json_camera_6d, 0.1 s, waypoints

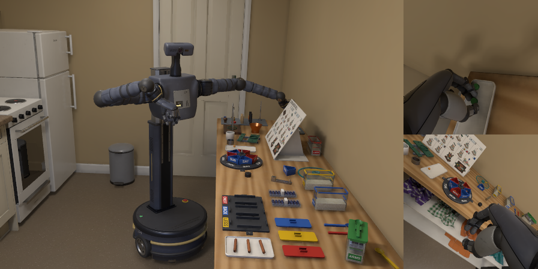R -156 -60 1914, 3 95 32, 100 -3 1, 15, tips 15 32 124, 23 62 126, 7 62 125, -10 40 66, -22 39 59. L 657 -108 2871, 0 95 32, -74 21 -64, 11, tips 15 -34 125, 24 -60 125, 6 -59 125, -10 -40 66, -21 -39 59. Base. Camera 744, 3 -96 -29
{"right": {"position": [-0.156, -0.060, 1.914], "rotation": [-0.022, -0.315, 0.949, 0.999, -0.035, 0.011], "gripper": 0.015, "thumb": [0.015, 0.032, 0.124], "index": [0.023, 0.062, 0.126], "middle": [0.007, 0.062, 0.125], "ring": [-0.010, 0.040, 0.066], "little": [-0.022, 0.039, 0.059]}, "left": {"position": [0.657, -0.108, 2.871], "rotation": [0.670, 0.236, -0.703, -0.742, 0.211, -0.636], "gripper": 0.011, "thumb": [0.015, -0.034, 0.125], "index": [0.024, -0.060, 0.125], "middle": [0.006, -0.059, 0.125], "ring": [-0.010, -0.040, 0.066], "little": [-0.021, -0.039, 0.059]}, "base": [0.000, 0.000, 0.000]}

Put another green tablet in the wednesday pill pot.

{"right": {"position": [-0.156, -0.060, 1.913], "rotation": [-0.022, -0.311, 0.950, 1.000, -0.024, 0.015], "gripper": 0.016, "thumb": [0.015, 0.032, 0.124], "index": [0.023, 0.062, 0.126], "middle": [0.007, 0.062, 0.125], "ring": [-0.010, 0.040, 0.065], "little": [-0.021, 0.039, 0.059]}, "left": {"position": [0.656, -0.107, 2.872], "rotation": [0.671, 0.236, -0.703, -0.742, 0.211, -0.636], "gripper": 0.004, "thumb": [0.015, -0.034, 0.124], "index": [0.024, -0.054, 0.125], "middle": [0.006, -0.057, 0.126], "ring": [-0.009, -0.040, 0.065], "little": [-0.022, -0.039, 0.059]}, "base": [0.000, 0.000, -0.001]}
